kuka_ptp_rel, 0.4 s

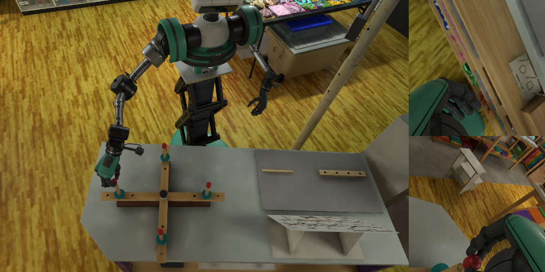R joints 16 56 8 82 29 -78 37, 466 -627 1077, -1 -1 -100, 64 -77 1, 14, tips 15 32 124, 24 60 126, 7 61 125, -10 43 56, -22 41 51. L joints -50 23 18 128 63 -61 63, 224 218 915, 7 -91 -42, -50 -40 77, 52, tips 15 -13 124, 21 -80 125, 4 -81 125, -12 -80 121, -27 -83 110. Torso joints 413. Base. Camera 1031 -571 2077, -51 31 -80, 42 90 8

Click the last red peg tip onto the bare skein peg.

R: PTP_REL {A1 0.03, A2 -0.48, A3 -0.74, A4 -0.72, A5 -0.58, A6 0.67, A7 0.07}
R: GRIP(0.6)
